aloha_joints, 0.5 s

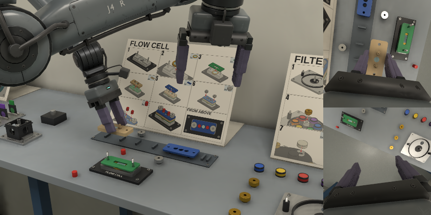R joints 1 1 -15 111 33 -115 89, 397 -149 321, -6 21 -98, 97 -22 -10, 94. L joints -3 49 -54 93 -17 -27 -146, 283 234 85, 26 -27 -93, -72 -69 0, 43. Torso joints 772. Base. Camera 124 -771 521, 26 90 -36, 96 -29 -3
[-0.050, 0.848, -0.937, 1.628, -0.300, -0.463, -2.552, 0.46, 0.012, 0.010, -0.267, 1.935, 0.572, -2.006, 1.545, 1.00, 0.772, 0.000, 0.000, 0.000]

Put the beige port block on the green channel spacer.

[-0.018, 0.646, -1.043, 1.617, -0.187, -0.652, -2.614, 0.40, 0.012, 0.009, -0.268, 1.935, 0.572, -2.005, 1.545, 1.00, 0.772, 0.000, 0.000, 0.000]
